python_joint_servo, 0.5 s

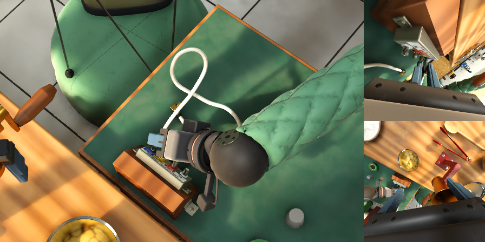R joints 100 33 -69 95 102 -116 66, 759 -119 1107, 0 0 -100, 0 -100 0, 110. L joints 88 52 -92 113 134 -70 44, 617 100 818, -46 -60 -65, 5 -75 66, 14. Torso joints 452. Camera 1021 156 1812, -40 -1 -92, 8 100 -5
right.servo_j([1.751, 0.583, -1.199, 1.657, 1.772, -2.018, 1.146])
right.gripper.move(0.110)
left.servo_j([1.537, 0.903, -1.608, 1.977, 2.344, -1.223, 0.761])
left.gripper.move(0.014)
torso.move(0.452)

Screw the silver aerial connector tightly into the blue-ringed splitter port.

left.servo_j([1.605, 0.844, -1.639, 1.985, 2.205, -1.337, 0.731])
left.gripper.move(0.000)
